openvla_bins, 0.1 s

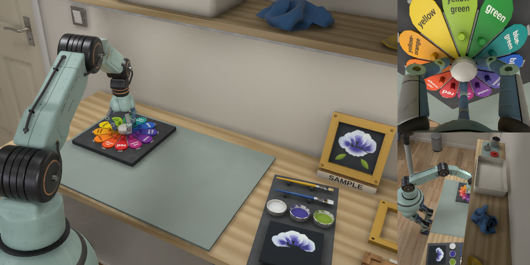R -288 -19 1621, -1 84 54, 100 3 -4, 59, tips 0 -38 146, 33 19 146, -32 19 146. Base. Camera 912, 1 -84 -54

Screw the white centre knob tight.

128 127 128 127 95 106 106 128 128 128 128 128 128 128 128 128 128 128 128
